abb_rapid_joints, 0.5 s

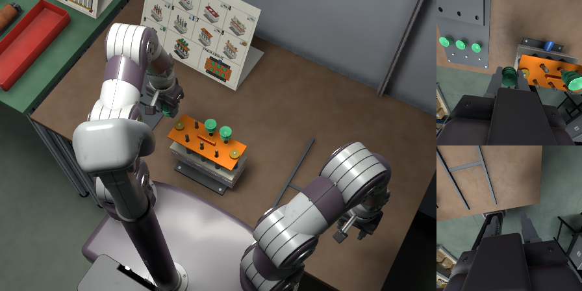R joints 23 7 40 116 -1 18 -22, 310 -296 245, -1 0 -100, 0 -100 0, 46. L joints 21 21 37 100 -1 22 -20, 380 313 219, 0 1 -100, 1 -100 -1, 30. Torso joints 914. Base. Camera -228 -276 1573, 38 26 -89, 52 -85 -3
T_ROB_R: MoveAbsJ [23.0,7.0,40.3,115.5,-1.3,17.8,-22.0], vmax, fine, tool0;
T_ROB_R: g_MoveTo 46.1;
T_ROB_L: MoveAbsJ [20.9,20.6,37.1,100.4,-1.1,21.7,-19.5], vmax, fine, tool0;
T_ROB_L: g_MoveTo 30.5;
Set_torso [913.9];
Set_base [0.0,0.0,0.0];

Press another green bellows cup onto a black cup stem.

T_ROB_R: MoveAbsJ [22.9,7.0,40.3,115.5,-1.1,17.8,-22.1], vmax, fine, tool0;
T_ROB_L: MoveAbsJ [6.6,18.0,34.9,101.2,0.6,26.2,-6.8], vmax, fine, tool0;
T_ROB_L: g_MoveTo 0.0;
